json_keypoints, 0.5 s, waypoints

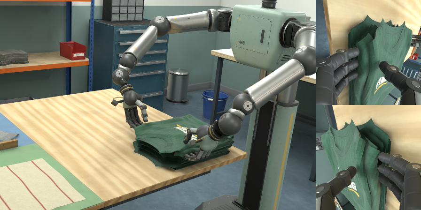R 659 -90 91, -4 73 -68, 3 -68 -73, 39, tips 0 -31 145, 23 26 146, 0 26 146, -23 26 146. L 648 216 94, 4 -73 -68, 4 -68 74, 37, tips 0 29 145, 23 -25 147, 0 -26 146, -23 -26 146. Base. Camera 1627 1265 733, -58 -75 -32, -80 59 8
{"right": {"points": [664.7, -177.9, 172.1, 658.4, -69.9, 112.3, 660.4, -109.9, 69.1], "thumb": [0.0, -30.8, 144.6], "index": [23.0, 26.5, 146.5], "middle": [0.0, 25.8, 146.4], "ring": [-23.0, 26.1, 146.4]}, "left": {"points": [643.4, 304.5, 174.9, 649.5, 197.1, 114.6, 647.3, 235.7, 72.7], "thumb": [0.0, 29.2, 144.8], "index": [23.0, -24.8, 146.5], "middle": [0.0, -25.5, 146.5], "ring": [-23.0, -25.9, 146.4]}, "base": [0.0, 0.0, 0.000]}

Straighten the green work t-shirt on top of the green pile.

{"right": {"points": [663.3, -177.1, 162.8, 657.8, -65.2, 111.0, 659.4, -100.9, 65.8], "thumb": [0.0, -28.4, 145.0], "index": [23.0, 26.4, 146.6], "middle": [0.0, 26.8, 146.4], "ring": [-23.0, 26.6, 146.3]}, "left": {"points": [643.5, 302.3, 164.8, 649.4, 190.3, 113.3, 647.3, 225.8, 68.0], "thumb": [0.0, 28.2, 144.5], "index": [23.0, -27.4, 146.7], "middle": [0.0, -26.5, 146.5], "ring": [-23.0, -27.7, 146.6]}, "base": [0.0, 0.1, 0.000]}
